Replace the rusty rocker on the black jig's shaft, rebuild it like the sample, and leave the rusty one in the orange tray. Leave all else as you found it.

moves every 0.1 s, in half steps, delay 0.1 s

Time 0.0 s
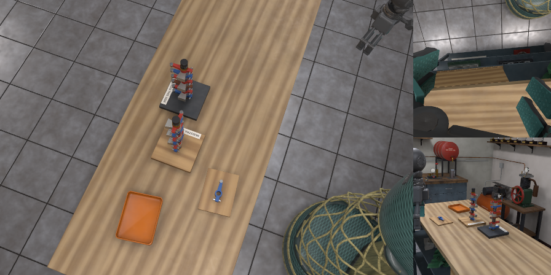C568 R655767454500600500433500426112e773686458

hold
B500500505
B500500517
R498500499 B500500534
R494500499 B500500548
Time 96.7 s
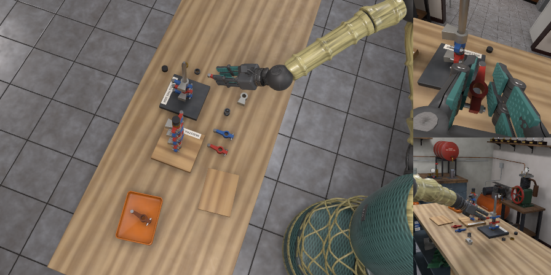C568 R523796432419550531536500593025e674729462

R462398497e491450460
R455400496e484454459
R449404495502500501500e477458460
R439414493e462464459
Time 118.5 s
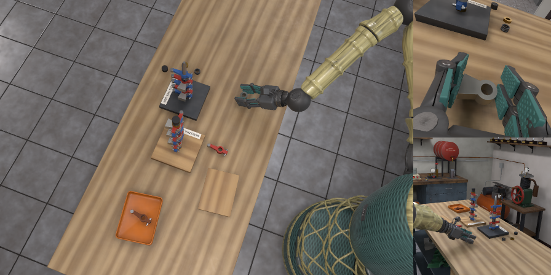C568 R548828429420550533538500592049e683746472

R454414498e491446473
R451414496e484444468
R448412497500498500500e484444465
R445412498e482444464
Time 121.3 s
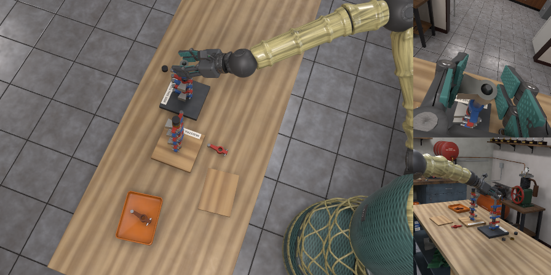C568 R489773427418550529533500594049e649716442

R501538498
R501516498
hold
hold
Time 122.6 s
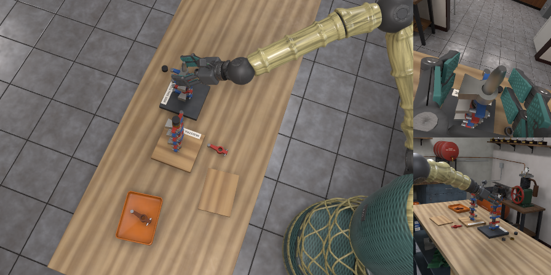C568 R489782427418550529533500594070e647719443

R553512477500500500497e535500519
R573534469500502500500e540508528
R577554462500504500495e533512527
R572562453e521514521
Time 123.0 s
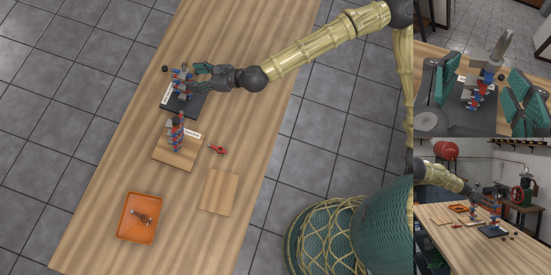C568 R502788422418550530534500594064e654719447

R565564440498504499492e505512513
R555560429e487508500
R544558419501504498494e469504487
R535554410501504498500e452500474
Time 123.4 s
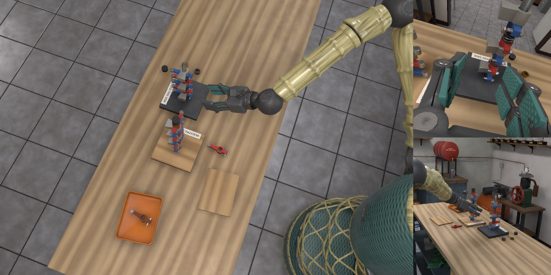C568 R516801408419550531536500593051e655722450

R529548405500504500500e442498467
R525546403500504500500e435498459
R521548406e431502455
R519554407498502499500e426506451
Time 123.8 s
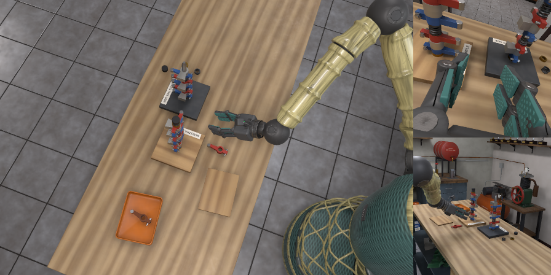C568 R523812388420550534539500592048e643722443

R516552426498502499500e433510456
R509548453501502498500e449518473
R506534478e469518487
R504516493e488508497
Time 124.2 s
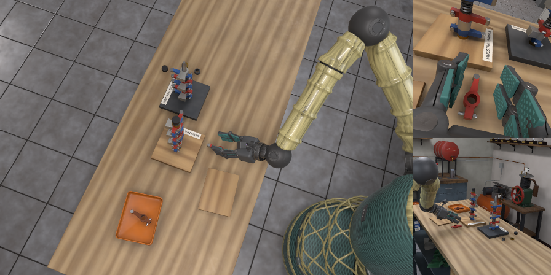C568 R526823374421550536541500591048e629724434

R501502498e498500499
R499500497
R500500500
R499508502
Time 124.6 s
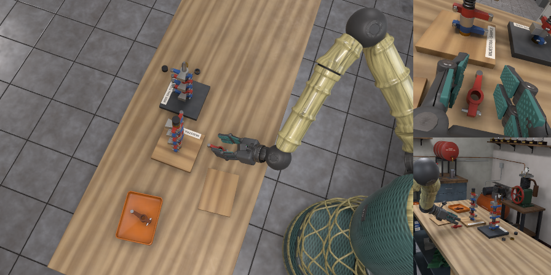C568 R526824373421550535541500591048e628725433

R499524502
R499534502
R499530502
R502520501
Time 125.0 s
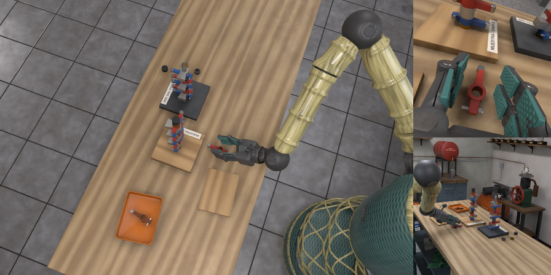C568 R526829374421550535541500591048e625727433

hold
hold
hold
R499498497499500502460
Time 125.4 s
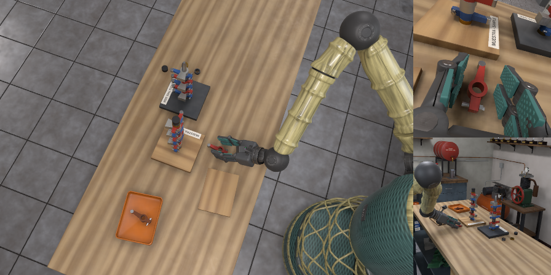C568 R526831374421550535541500591048e624729433

R498500499499500502460
R500500500500500500460
R500498500501500498474
Re500504504
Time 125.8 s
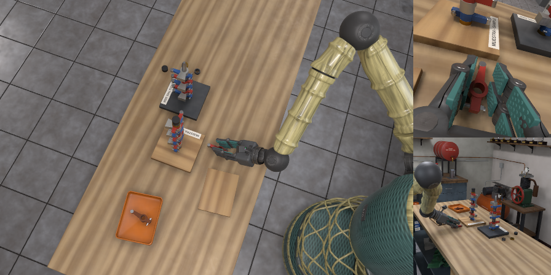C568 R526831374421550535541500591026e624729433

hold
R500488500
R499466502
R496440509e538468505
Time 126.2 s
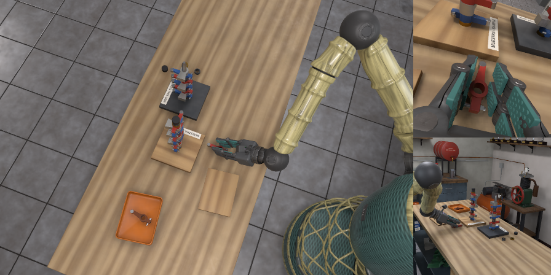C568 R525829374421550535541500591025e624729434

R487418522e554462513
R478406536500498500500e561460516
R472406544e562464519
R468410551499498502500e558472517
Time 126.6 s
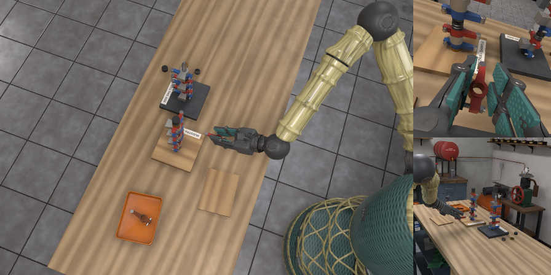C568 R522811380421550535540500592025e635721436

R466416557e554480517
R463418562500498500500e548484517
R460422563502498501500e539488515
R459424565502498501500e534490512
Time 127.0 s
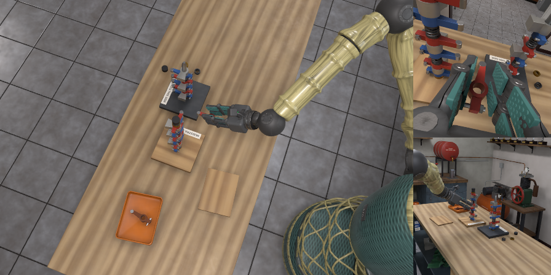C568 R514793393420551533539500592025e647716440

R459428565500498500500e529492510
R459426567e523494507
R458428568501498503500e517496506
R457432570501496503500e511498505
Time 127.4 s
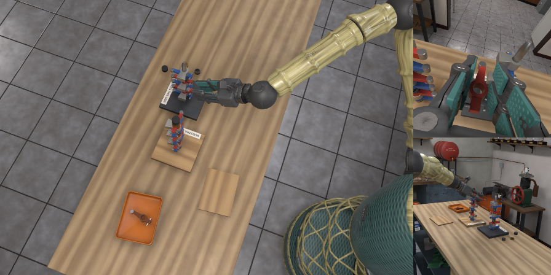C568 R504777407420551532537500593025e653714442

R457434570e505500503
R457440570e498506504
R458454568e491510505
R467476555502498501500e489512504
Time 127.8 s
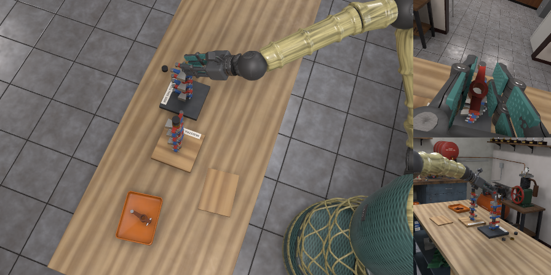C568 R494763423419550530535501593025e654714443

R480504532e488512505
R491516513e491510505
R498510504e496504503
R501502498e500502500
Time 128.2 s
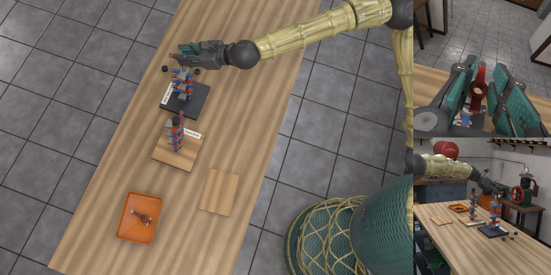C568 R490763430419550530535500594025e652716444

Re498500499
hold
hold
R501510498
R501520498
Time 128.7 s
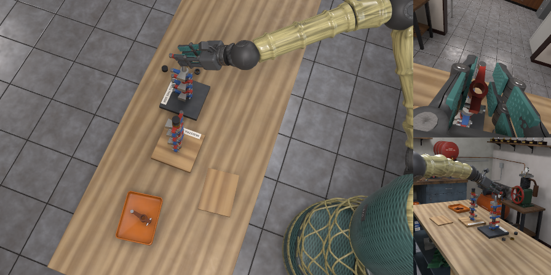C568 R490764430419550530535500594025e652717444

R499528497
R499530497
R501538498e491516509
R501544498e490520511
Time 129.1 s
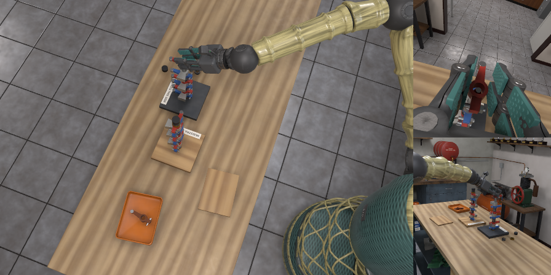C568 R490769430419550530535500594026e651718444

R498540499e491516509
R498524499e493510505
R499510497
R499504497
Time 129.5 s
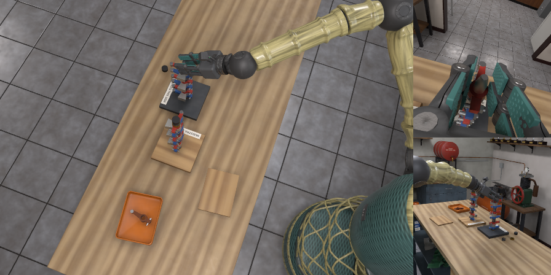C568 R490777430419550530535500594025e650721446

hold
hold
R498502499499500497521
hold
R501502498500500500500
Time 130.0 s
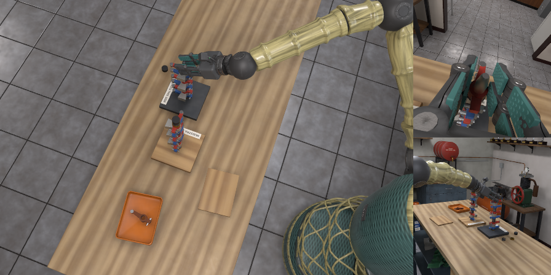C568 R490778430419550530535500594029e649721446

hold
R510490498
R520476496
R528454502e533484505
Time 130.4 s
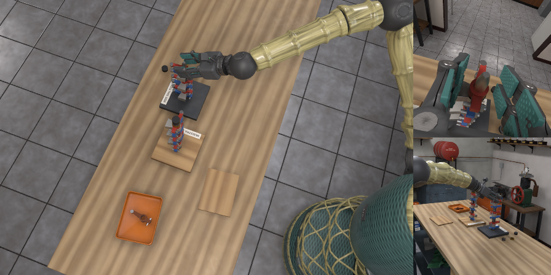C568 R491777429419550530535500594047e650721446

R528428520e542482505
R517414537e537482502
R502412550e524486501
R491434556e510496503
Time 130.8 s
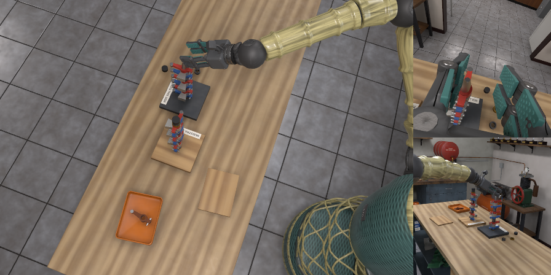C568 R496763434419550530535500594047e658717447

R487468558e501510507
R487514558e495522515
R488554556e491530522
R490582548e489536523
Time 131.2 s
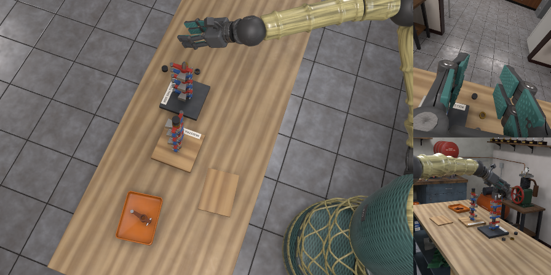C568 R494756446419551530535500594047e659719449

R492596539e487538522
R493598532e484542523
R493598528e484542523
R494602526500502500500e482546523
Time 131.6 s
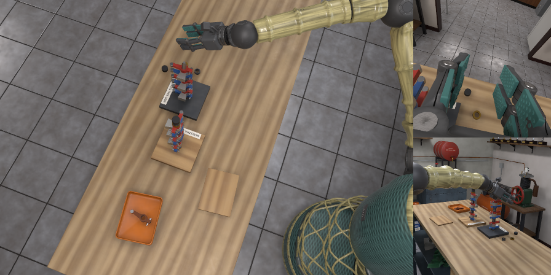C568 R492776456419550530535500594047e656727454

R495600524e482548523
R498600523e482550523
R497600525e482554523
R495600524e482560523
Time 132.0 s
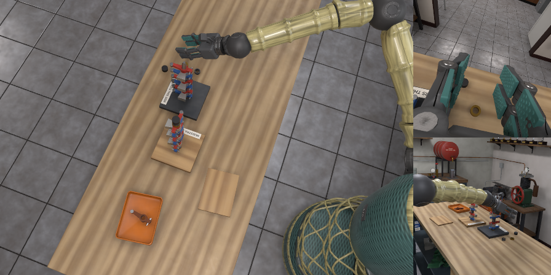C568 R490798462419550531536500593047e652737459

R496598522e483560521
R497586519e487554518
R498562513e489542513
R500538504
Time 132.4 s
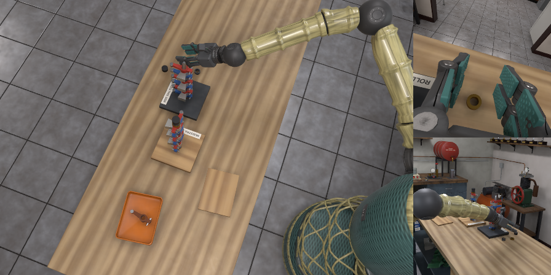C568 R489820467419550531536500593047e649750463

hold
hold
hold
hold
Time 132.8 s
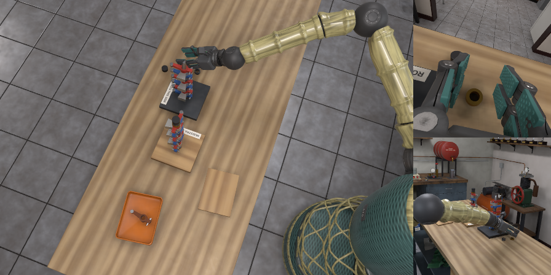C568 R489825468419550531536500593047e648753464

R498514499
R498528499
R500530500
R500522500
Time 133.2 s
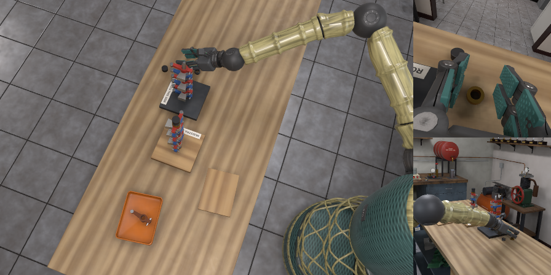C568 R489828468419550531536500593047e647755465

R501512498
hold
hold
hold
R500498500500500500460
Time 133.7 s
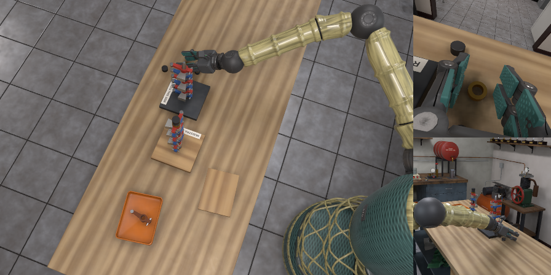C568 R489831468419550531536500593047e647757465

R500500500500500500460
R501498498500500500460
R501498498500500500471
hold
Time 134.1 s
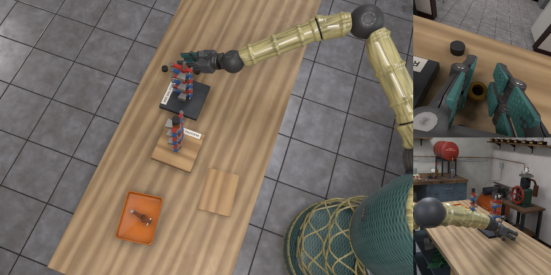C568 R489831468419550531536501593026e647757465

hold
R499490497
R499472493
R500444487e508468493
R502420479e511454487
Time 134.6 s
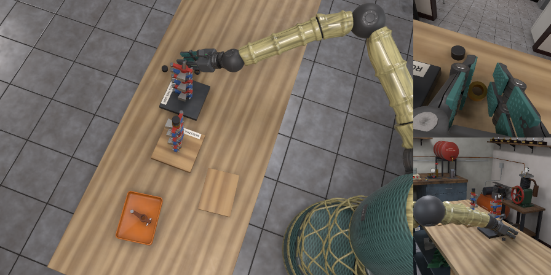C568 R489827467419550530536501593026e647755465

R502406474e512440479
R500400469e510436474
R500398469e510438474
R500400469e510442474
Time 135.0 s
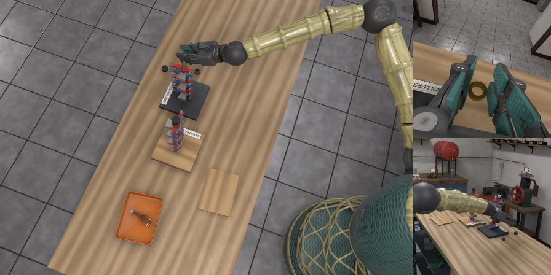C568 R489806461419550530535500593026e650744461

R500400469e510446474
R501400467e510448474
R501402462e509452473
R501404458e507454472
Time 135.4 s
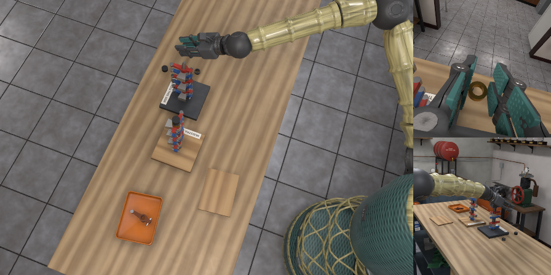C568 R489784454419550530535500593026e652731455

R500410451e505456471
R499416442e502458468
R500434431e498462468
R502462423e494470471
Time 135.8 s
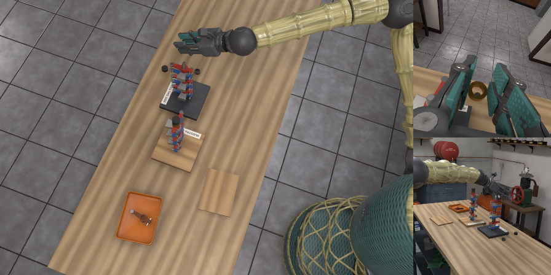C568 R490766443419550530535500594026e654721449

R501486429e492478476
R501504452e492488485
R500508473e494496495
Re498500499
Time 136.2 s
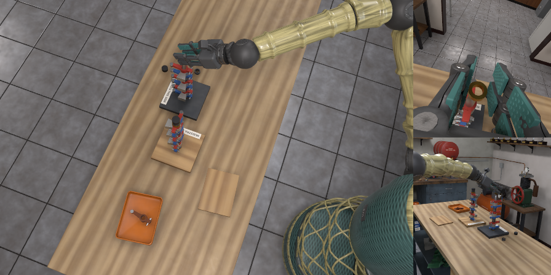C568 R490763430419550531536500593026e652716443

hold
hold
hold
R501508498
R501518498
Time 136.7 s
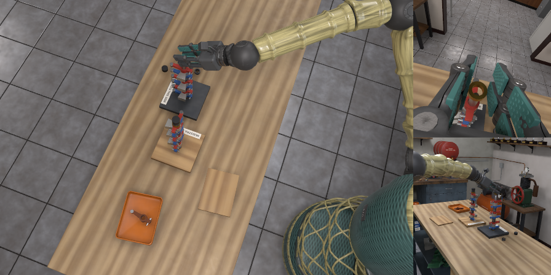C568 R490764429419551530535500594026e652716443

R501524498
R501526498
R501524498
R499524497
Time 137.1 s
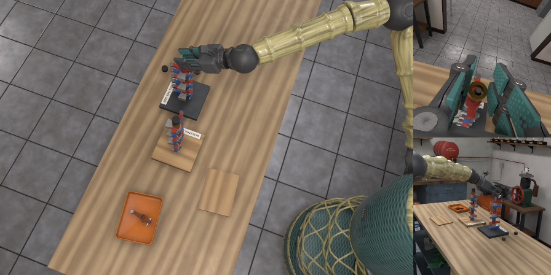C568 R490768429419550531536500593026e651717444

R499524497e494512508
R499522497
R499512497
hold
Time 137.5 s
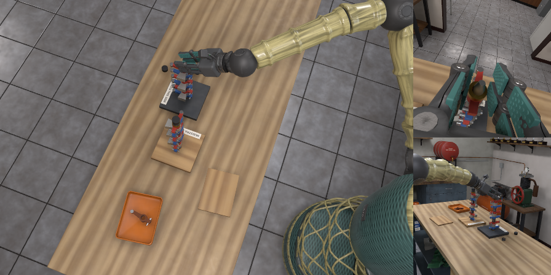C568 R490774429419551531536500593026e650719445

hold
R499500497500500500521
hold
hold
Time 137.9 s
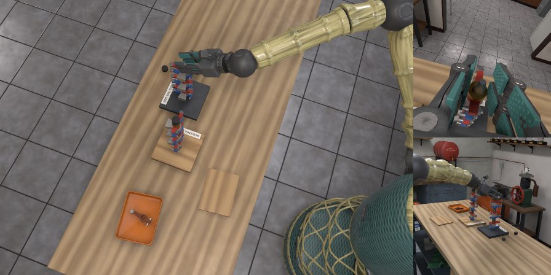C568 R490774429419550531536500593026e650719445

hold
R504498500
R520492496
R541484493
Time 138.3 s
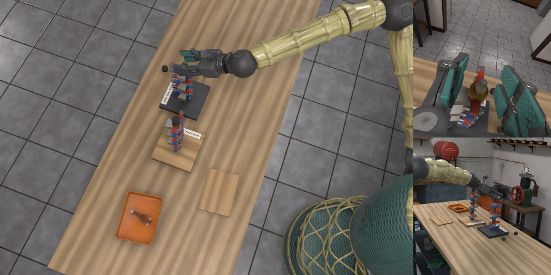C568 R491774429419550531536500593047e650719445

R568488502e562496528
R587506518e579510543
R579534539e573524547
R558556550500500500497e555536547
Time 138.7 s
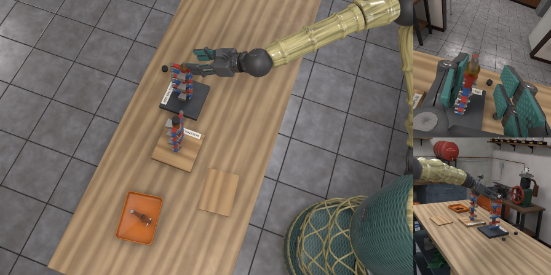C568 R504773430419550531536500593047e663719451

R529576554e528546543
R507588555e504552538
R488592552e485552531
R478592549e475550523
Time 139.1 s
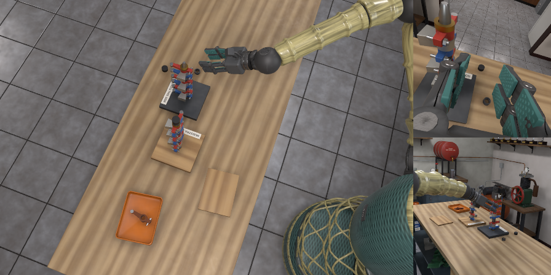C568 R512788442419550531535500593044e669728460

R474592548e470552521
R474590548e469554518
R474590545e470554516
R475584541e471554515
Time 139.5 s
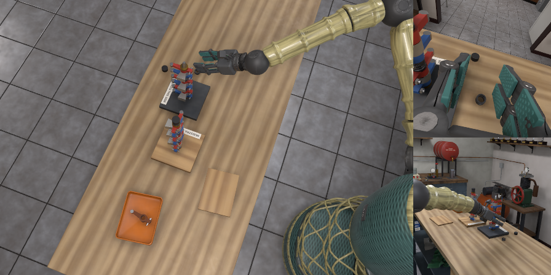C568 R506808453419550531536500593044e663740465

R481566529e476546513
R490546515
R496522503
hold
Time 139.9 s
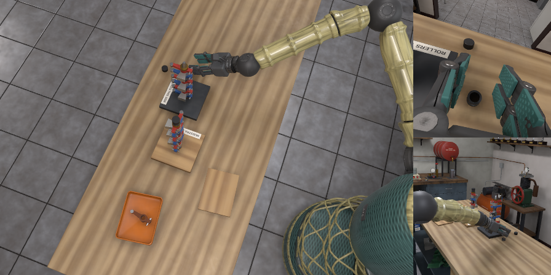C568 R502824460419550531536500593044e658749467

R501496498
hold
R500502500
R500514500
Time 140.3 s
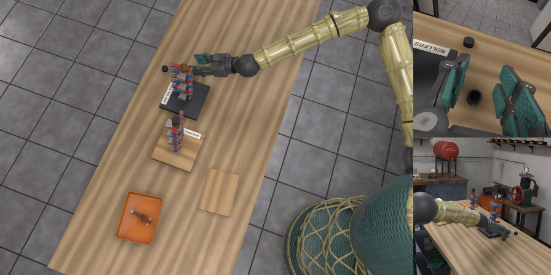C568 R502824460419550531536500593044e658750467

R500524500
R500528500
R500524500
R501512498
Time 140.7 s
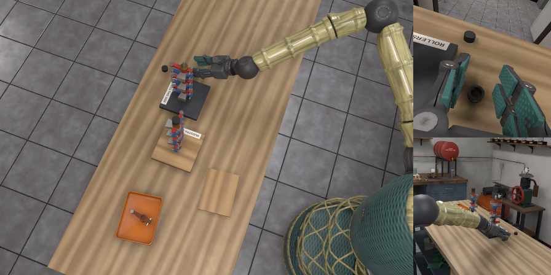C568 R502829460419550531536500593044e657753468

hold
hold
R501500498501498498500
R500500500
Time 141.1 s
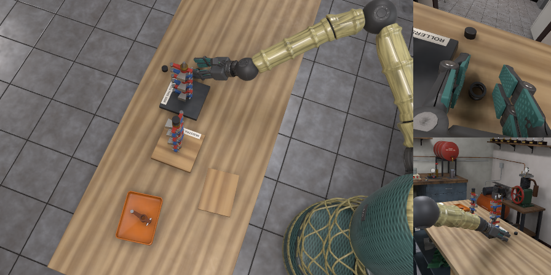C568 R502831460419550531536500593044e656754468

R500498500500500500500
R501498498500500500460
R501500498500500500460
R500500500500500500460
